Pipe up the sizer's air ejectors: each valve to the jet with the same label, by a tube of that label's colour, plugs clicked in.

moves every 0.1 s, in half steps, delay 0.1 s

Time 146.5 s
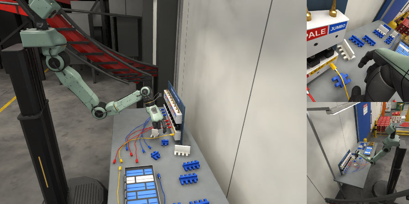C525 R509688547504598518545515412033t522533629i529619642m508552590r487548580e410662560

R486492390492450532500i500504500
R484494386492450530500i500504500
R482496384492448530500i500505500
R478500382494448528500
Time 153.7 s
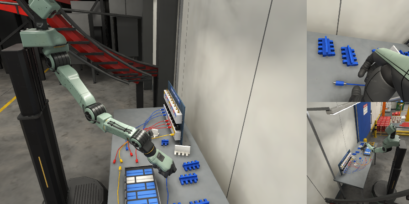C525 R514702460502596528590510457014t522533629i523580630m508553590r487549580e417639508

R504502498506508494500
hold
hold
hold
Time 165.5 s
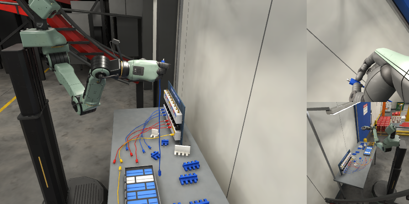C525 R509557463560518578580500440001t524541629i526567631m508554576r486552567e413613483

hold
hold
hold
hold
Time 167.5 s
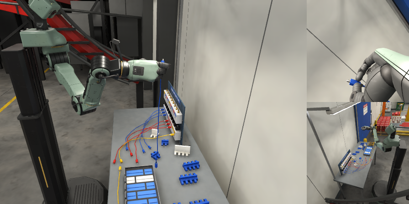C525 R509557463559518578580500440001t523541629i526567631m508554576r486552567e413613483

hold
hold
hold
hold
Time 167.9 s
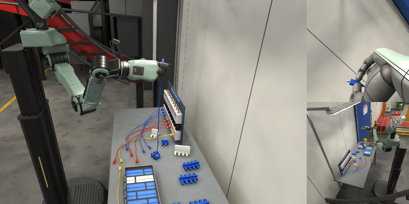C525 R509557463560518578580500440001t523541629i526567631m508554576r486552567e413613483

hold
hold
hold
hold
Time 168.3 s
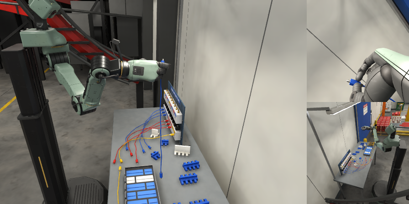C525 R509557463559518578580500440001t523541629i526567631m508554576r486552567e413613483

hold
hold
hold
hold
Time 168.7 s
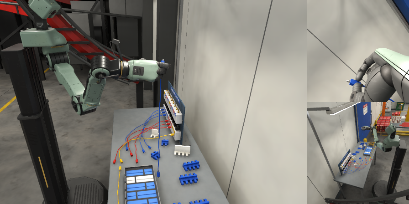C525 R509557463559518578580500440001t523541629i526567631m508554576r486552567e413613483

hold
hold
hold
hold
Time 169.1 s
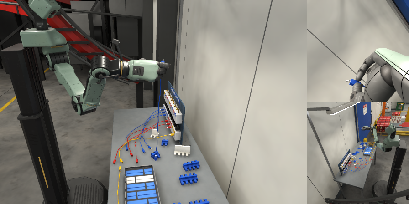C525 R509557463559518578580500440001t523541629i526567631m508554576r486552567e413613483

hold
hold
hold
hold
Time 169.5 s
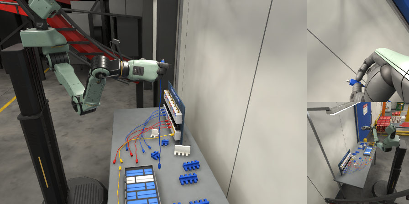C525 R509557463560518578580500440001t523541629i526567631m508554576r486552567e413613483

Rt502512494
hold
hold
hold
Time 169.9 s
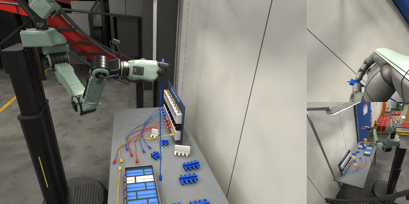C525 R509557463559518578580500440001t523541629i526567631m508554576r486552567e413613483

hold
hold
hold
hold
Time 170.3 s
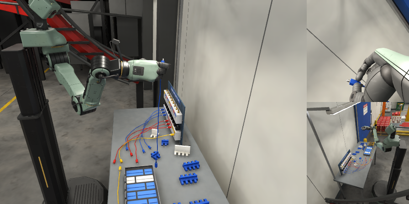C525 R509557463559518578580500440001t523541629i526567631m508554576r486552567e413613483

hold
hold
hold
hold
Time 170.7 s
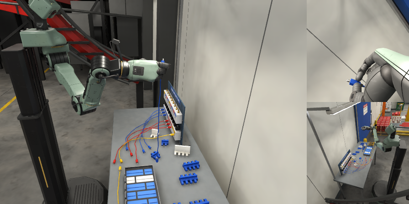C525 R509557463560518578580500440001t523541629i526567631m508554576r486552567e413613483

hold
hold
hold
hold
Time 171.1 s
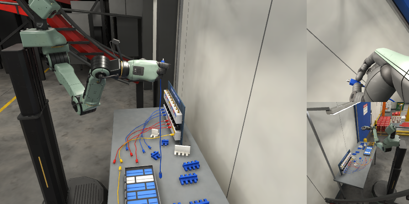C525 R509557463559518578580500440001t523541629i526567631m508554576r486552567e413613483

hold
hold
hold
hold
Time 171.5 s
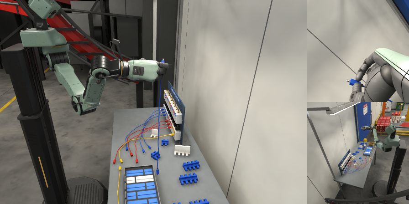C525 R509557463559518578580500440001t523541629i526567631m508554576r486552567e413613483

hold
hold
hold
hold
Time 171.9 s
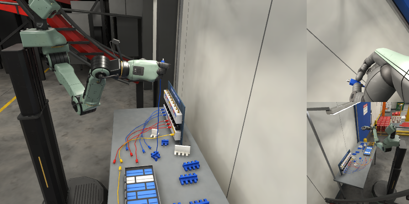C525 R509557463560518578580500440001t523541629i526567631m508554576r486552567e413613483

hold
hold
hold
hold
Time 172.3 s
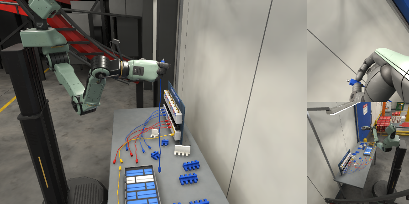C525 R509557463560518578580500440001t523541629i526567631m508554576r486552567e413613483

hold
hold
hold
hold
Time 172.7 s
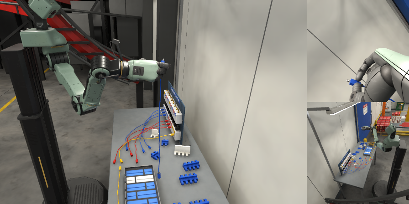C525 R509557463559518578580500440001t523541629i526567631m508554576r486552567e413613483

hold
hold
hold
hold
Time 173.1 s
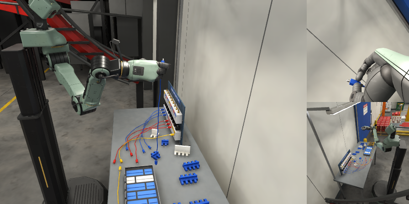C525 R509557463559518578580500440001t523541629i526567631m508554576r486552567e413613483

hold
hold
hold
hold
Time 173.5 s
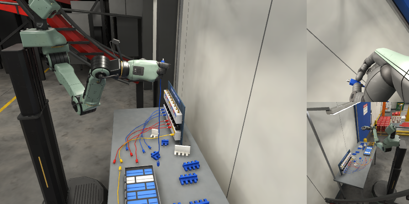C525 R509557463560518578580500440001t523541629i526567631m508554576r486552567e413613483

hold
R476498518
R454498535
R443500543
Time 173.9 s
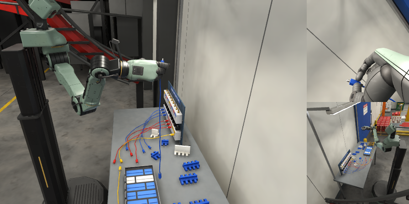C525 R507557464560518578580500440001t523541629i526567631m508554576r486552567e412614484

R443498543
R445500543
R445502541
R445502541
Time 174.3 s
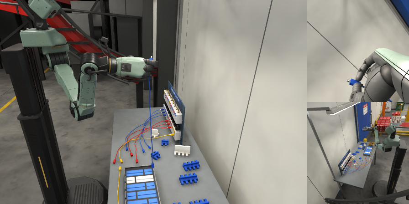C525 R495557474560518578579500439001t523541629i526567631m508554576r486552567e408623485

R445500541
R443498541
R443498541
R445500541
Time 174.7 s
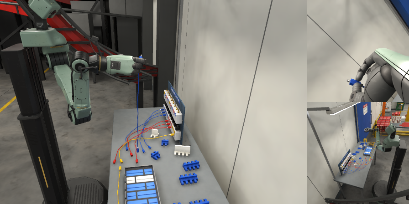C525 R481557484560518578579500439001t523541629i526567631m508554576r486552567e402630486

R445500541
R445504543
R449512539
R468532528
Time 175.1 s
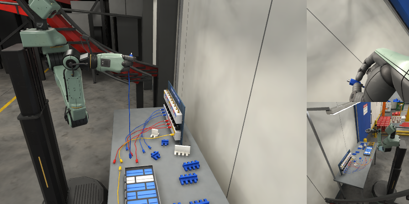C525 R470558493560518578579500439001t523541629i526567631m508554576r486552567e397635487

R490554512
R502568504498498502500
R502572504
R500568506498498502500
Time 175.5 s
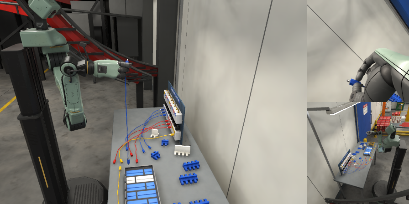C525 R467570495560519578579500439001t523541629i526567631m508554576r486552567e393646494

R500560506498498502500
R500548504498500502500
R500538502498500502500
R500522502
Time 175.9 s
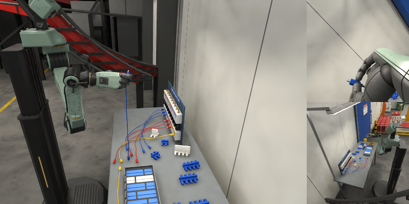C525 R467582496559520578580500440001t523541629i526567631m508554576r486552567e389653501

hold
hold
hold
hold
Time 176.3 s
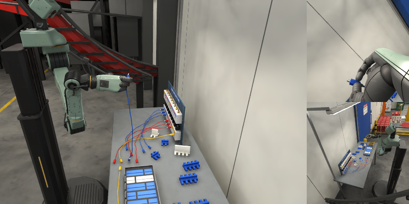C525 R467584497559521578580500440001t523541629i526567631m508554576r486552567e389654501

hold
hold
R500500500
hold
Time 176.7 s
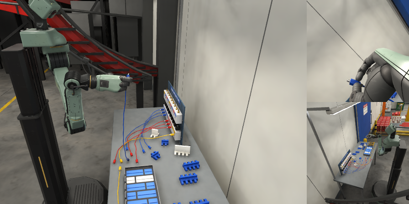C525 R467584496559521578580500440001t523541629i526567631m508554576r486552567e389654501

hold
hold
hold
R494476502
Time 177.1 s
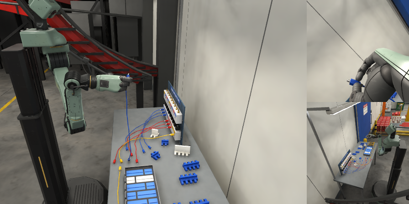C525 R467584496559521578580500440001t523541629i526567631m508554576r486552567e389654501

R488450506
R484432510
R480436514
R484484518496496502500
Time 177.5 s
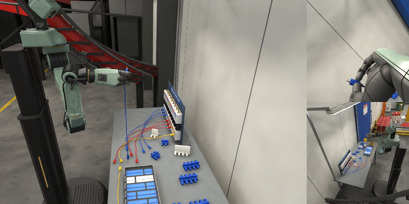C525 R465573498559521578580500440001t523541629i526567631m508554576r486552567e392646494

R492544524494492504500
R497574540494490504500
R499578558494490504500
R499576578494490506500
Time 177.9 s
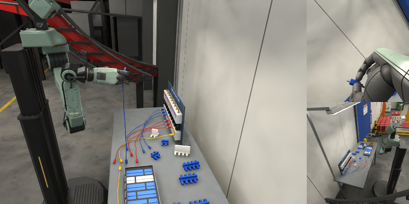C525 R463580503555525580583500443001t523541629i526567631m508554576r486552567e390651499

R503576596494492506500
R517578600494494508500
R529580598494496510500
R537584595494498512500
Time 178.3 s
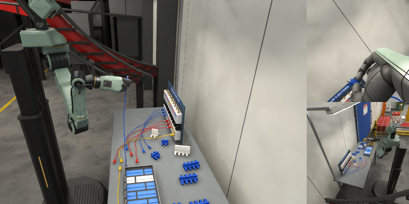C525 R465600526548531582586502448001t523541629i526567631m508554576r486552567e388666522

R539588593494502514500
R531590592492502514500
R523592594490502516500
R521594588488504520500
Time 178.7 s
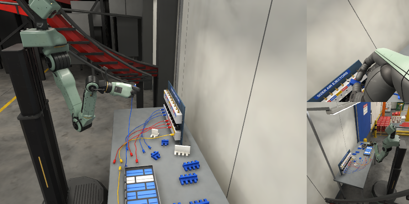C525 R472617544545539580585507448001t523541629i526567631m508554576r486552567e385672537

R523596580488506524500
R525596574490508526500
R529594568490510528500
R531592564488514530500
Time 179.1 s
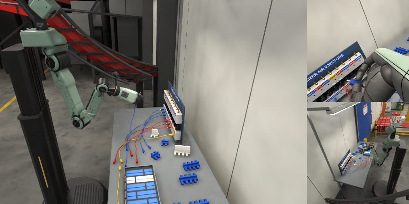C525 R477642564540554574580519443001t523541629i526567631m508554576r486552567e377676553

R531588564486516528500
R529584564486518526500
R525578564482520524500
R521572564480520522500t503512494i501489493
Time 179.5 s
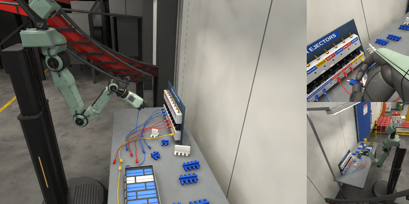C525 R483660576536567565569527433001t523541629i526567631m508554576r486552567e378676559

R517568566478522518500
R515564570476522512500
R515560572474522510500
R525558568476522510500
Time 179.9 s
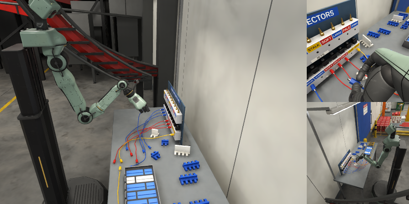C525 R488677592535583544552522417001t525540630i525567631m508554576r486552567e383674570

R537556563482522508500
R545556555486522508500
R549554539492522510500
R552550525498522512500
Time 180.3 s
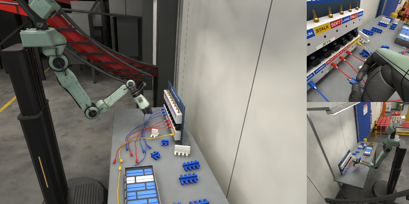C525 R495689603535590527537514408001t525540630i525567631m508554576r486552567e390671578

R554546519500522510500
R556542515500520508500
R556542513500516508500
R552536509500512506500t500512494
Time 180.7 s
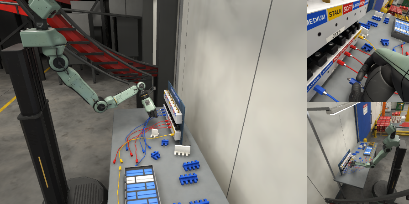C525 R508701608531593520519514403001t525540630i525567631m508554576r486552567e408660587

R546526507
R532516502
R514506500
hold
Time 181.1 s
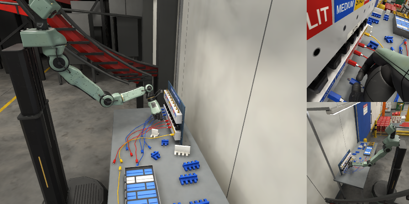C525 R517707609530594518515514402001t525540630i525567631m508554576r486552567e414654590

hold
hold
R510498498500498502500
R520494498500496504500
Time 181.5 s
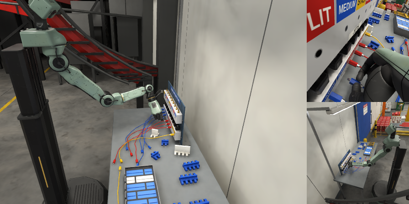C525 R517706609530593519515515402001t525540630i525567631m508554576r486552567e414654590

R522494500
R516498502
R512500502
R510498502
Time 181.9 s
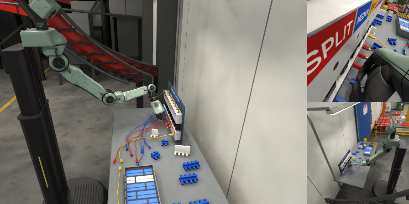C525 R521706609528594519516515402001t525540630i525567631m508554576r486552567e419650590

Rt499511495i502491495
R504500500t500509495i502492495m500500499
Rt501510495i502491495
Rt501512494i501490494
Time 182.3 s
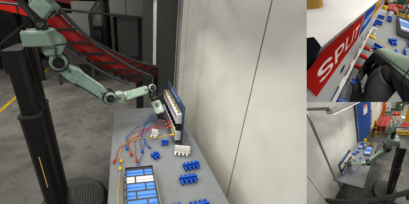C525 R522705609528594519516515402001t523540630i525567630m508554576r486552567e420649591

Ri501490494
R498500500t502510495i502492496
R482500500498502498500t501506497i501495498
R464496502
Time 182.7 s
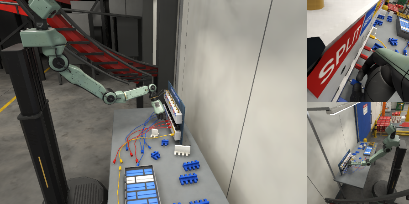C525 R522705609528594519516515402001t522540630i525567630m508554575r486552567e419649591

R450484501496492498500t501507496
R442470499494482498500
R436472501494472500500t501508496i501494497
R434480503496462502500t501509496i501492496
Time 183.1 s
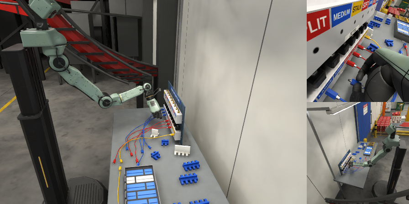C525 R512702610529594518522512403001t523540630i525567631m508554575r486552567e409658588

R432494505496454504500t502510495i502491495
R434510511496446504500t502512494i502490494
R434520515496442502500i502489494
R432520513498442500500
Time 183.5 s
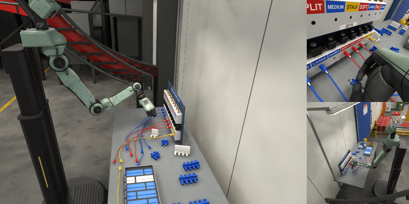C525 R497700611520595523553509416001t523540630i525567631m508554575r486552567e394669581

R430516513498442496500
R428510511496442494500
R426510509496444492500
R426520507496444494500
